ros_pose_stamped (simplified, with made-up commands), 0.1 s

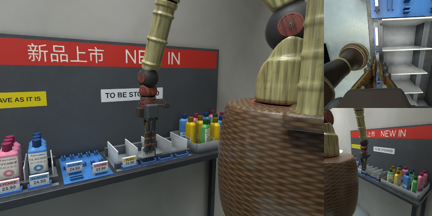R 510 12 74, 0 0 -100, 91 -41 0, 8. Base. Camera -35 662 368, 58 -80 -16, -81 -59 0
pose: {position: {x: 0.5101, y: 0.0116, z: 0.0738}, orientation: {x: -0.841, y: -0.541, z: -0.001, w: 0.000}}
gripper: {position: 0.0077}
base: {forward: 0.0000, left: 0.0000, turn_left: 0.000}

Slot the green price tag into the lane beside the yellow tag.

pose: {position: {x: 0.5093, y: 0.0122, z: 0.0713}, orientation: {x: -0.841, y: -0.541, z: 0.000, w: 0.000}}
gripper: {position: 0.0000}
base: {forward: -0.0001, left: -0.0002, turn_left: 0.000}
